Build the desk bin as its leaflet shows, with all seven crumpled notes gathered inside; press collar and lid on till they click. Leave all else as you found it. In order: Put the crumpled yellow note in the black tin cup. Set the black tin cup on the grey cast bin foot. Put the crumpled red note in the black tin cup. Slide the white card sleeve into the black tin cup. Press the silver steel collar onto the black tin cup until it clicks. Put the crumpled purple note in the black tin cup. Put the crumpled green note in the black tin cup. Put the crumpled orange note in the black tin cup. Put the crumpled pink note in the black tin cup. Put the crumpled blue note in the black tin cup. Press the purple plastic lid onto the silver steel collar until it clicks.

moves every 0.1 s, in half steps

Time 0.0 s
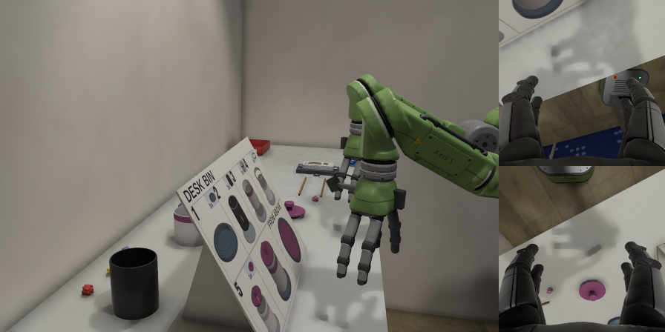C515 R573588533500600500439500421126t518426647i518574647m482574647r482426647e645553527 L555588433500600500561500579126t518574647i518426647m482426647r482574647e627553441

R504498500 L502498500
R504494500 L504494500
R504484500e500486500 L504484500e498488500
R504470502e500472500 L504472500e498474500
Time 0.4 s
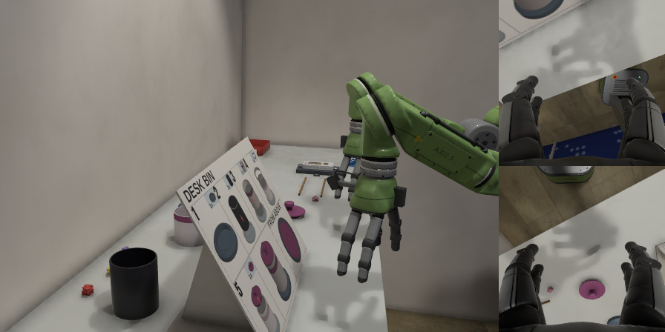C515 R573587533500600500439500421126t518426647i518574647m482574647r482426647e645552527 L555587433501600500561500579126t518574647i518426647m482426647r482574647e627552441

R504458500e500460500 L502458500e498462500
R506448500e500452500 L504448500e498452500
R506444500e500446500 L502444500e496448500
R506446500e500446500 L502446502e498450500
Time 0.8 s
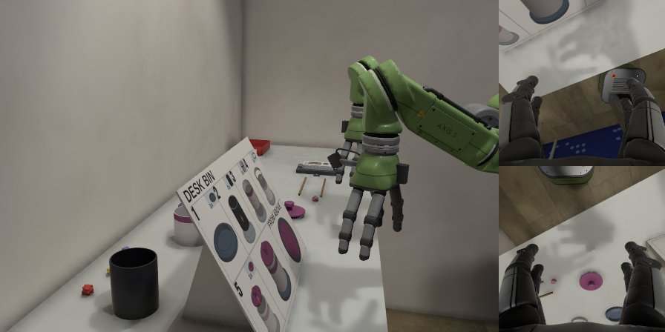C515 R573576533500600500439500421126t518426647i518574647m482574647r482426647e645542527 L555576433500600500561500579126t518574647i518426647m482426647r482574647e627542441

R504448502e498450500 L504450502e498452500
R504452500e498452500 L504452500e498454500
R504450500e498452500 L502452500e498454500
R504452500e500454500 L502452500e498456500
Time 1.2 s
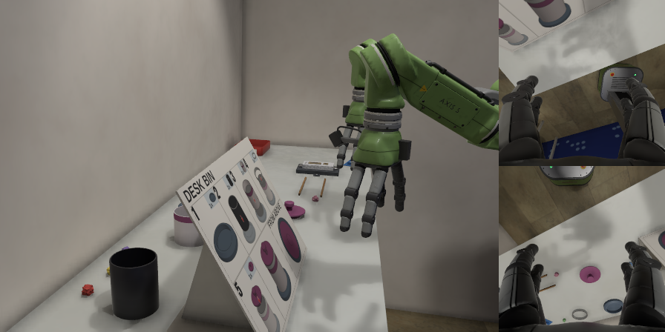C515 R573566533500600500439500421126t518426647i518574647m482574647r482426647e645532527 L555566433500600500561500579126t518574647i518426647m482426647r482574647e627532441

R504454500e498454500 L504454500e498456500
R504454500e498456500 L504456500e498458500
R504452500e498454500 L502454502e498456500
R504452502e498454500 L502454502e498456500
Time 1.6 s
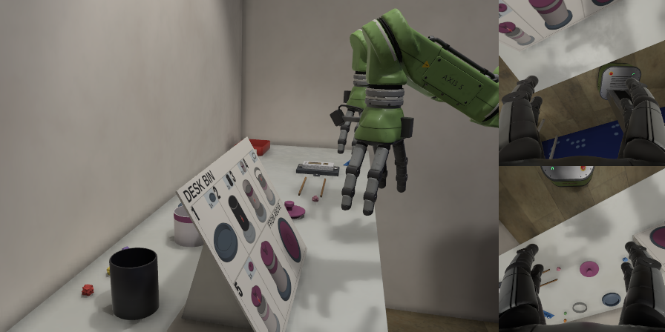C515 R573557533500600500439500421126t518426647i518574647m482574647r482426647e645523527 L555557434500600500561500579126t518574647i518426647m482426647r482574647e627523441

R504456502e500456500 L504456500e498458500
R504460500e498462500 L504460500e500462500
R506470500e500470500 L504470500e500470500
R504480500e500480500 L504482500e498482500
